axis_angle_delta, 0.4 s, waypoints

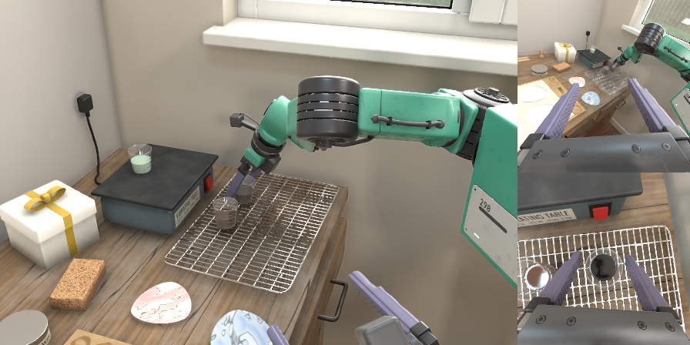R 377 -560 46, 32 -35 -88, -74 -67 0, 72. L 449 116 327, 7 -97 -21, -91 -15 38, 80. Camera 594 457 687, -22 -84 -50, -97 25 0

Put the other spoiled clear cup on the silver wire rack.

right position: -0.1 0.1 4.0; rotation: -0.84 0.14 -0.53 0.1
left position: 0.0 0.0 0.0
